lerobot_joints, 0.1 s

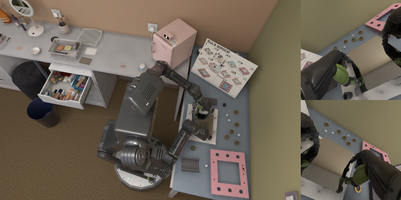R joints 27 -2 -60 102 -7 -92 65, 408 105 82, 0 17 -99, 100 -3 -1, 34, tips 15 12 124, 15 80 125, 6 43 74, -10 40 66, -22 39 60. L joints 0 54 -17 121 37 -60 39, 412 266 75, 0 -18 -98, -100 3 0, 35, tips 15 -13 125, 15 -81 125, 7 -44 74, -9 -40 66, -21 -39 60. Torso joints 443. Base. Camera 170 -456 1441, -9 48 -87, 98 19 0
{"right_j1.pos": 27.0, "right_j2.pos": -2.0, "right_j3.pos": -59.7, "right_j4.pos": 101.5, "right_j5.pos": -6.5, "right_j6.pos": -92.2, "right_j7.pos": 65.5, "right_grip.pos": 36, "right_thumb_x.pos": 14.8, "right_thumb_y.pos": 12.4, "right_thumb_z.pos": 124.1, "right_index_x.pos": 15.3, "right_index_y.pos": 80.2, "right_index_z.pos": 125.2, "right_middle_x.pos": 6.3, "right_middle_y.pos": 43.3, "right_middle_z.pos": 74.4, "right_ring_x.pos": -9.7, "right_ring_y.pos": 40.3, "right_ring_z.pos": 66.2, "right_little_x.pos": -21.6, "right_little_y.pos": 39.3, "right_little_z.pos": 59.9, "left_j1.pos": 0.0, "left_j2.pos": 53.6, "left_j3.pos": -17.3, "left_j4.pos": 121.2, "left_j5.pos": 36.7, "left_j6.pos": -60.0, "left_j7.pos": 39.4, "left_grip.pos": 36, "left_thumb_x.pos": 14.5, "left_thumb_y.pos": -12.6, "left_thumb_z.pos": 124.7, "left_index_x.pos": 15.0, "left_index_y.pos": -80.8, "left_index_z.pos": 125.5, "left_middle_x.pos": 6.5, "left_middle_y.pos": -43.9, "left_middle_z.pos": 73.8, "left_ring_x.pos": -9.5, "left_ring_y.pos": -40.5, "left_ring_z.pos": 66.1, "left_little_x.pos": -21.1, "left_little_y.pos": -38.6, "left_little_z.pos": 59.5, "t1.pos": 442.9, "forward.pos": 0.0, "left.pos": 0.0, "turn_left.pos": 0.0}

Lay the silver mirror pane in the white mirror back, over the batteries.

{"right_j1.pos": 32.0, "right_j2.pos": -4.4, "right_j3.pos": -64.6, "right_j4.pos": 94.8, "right_j5.pos": -3.2, "right_j6.pos": -89.6, "right_j7.pos": 71.5, "right_grip.pos": 34, "right_thumb_x.pos": 23.8, "right_thumb_y.pos": 14.4, "right_thumb_z.pos": 125.1, "right_index_x.pos": 17.3, "right_index_y.pos": 80.2, "right_index_z.pos": 126.2, "right_middle_x.pos": 6.5, "right_middle_y.pos": 43.3, "right_middle_z.pos": 74.8, "right_ring_x.pos": -9.8, "right_ring_y.pos": 40.3, "right_ring_z.pos": 66.5, "right_little_x.pos": -21.5, "right_little_y.pos": 39.3, "right_little_z.pos": 60.0, "left_j1.pos": -1.6, "left_j2.pos": 56.3, "left_j3.pos": -15.7, "left_j4.pos": 117.6, "left_j5.pos": 40.8, "left_j6.pos": -55.1, "left_j7.pos": 36.3, "left_grip.pos": 36, "left_thumb_x.pos": 22.5, "left_thumb_y.pos": -13.6, "left_thumb_z.pos": 124.7, "left_index_x.pos": 16.5, "left_index_y.pos": -80.8, "left_index_z.pos": 125.6, "left_middle_x.pos": 6.5, "left_middle_y.pos": -43.5, "left_middle_z.pos": 73.7, "left_ring_x.pos": -9.5, "left_ring_y.pos": -40.6, "left_ring_z.pos": 66.2, "left_little_x.pos": -20.9, "left_little_y.pos": -38.5, "left_little_z.pos": 59.5, "t1.pos": 443.3, "forward.pos": 0.0, "left.pos": 0.0, "turn_left.pos": 0.0}
